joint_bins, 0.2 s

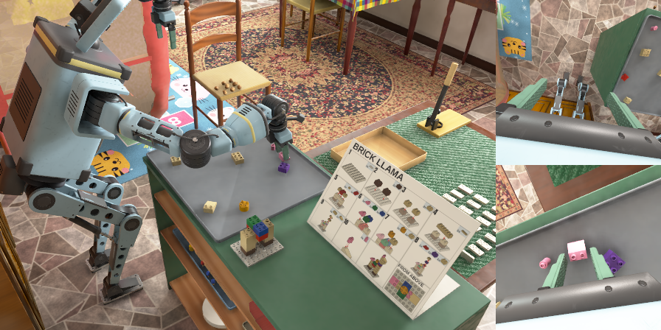R joints 95 56 -49 70 67 -90 13, 612 -515 35, 19 -3 -98, -12 -99 0, 43. L joints 156 14 -87 89 123 -101 79, 432 17 317, 0 0 -100, 0 -100 0, 110. Torso joints 332. Base. Camera -220 -1573 1036, 43 66 -62, 84 -54 0

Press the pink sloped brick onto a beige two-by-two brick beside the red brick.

128 129 123 127 130 132 129 100 128 128 128 128 128 128 128 255 128 128 128 128
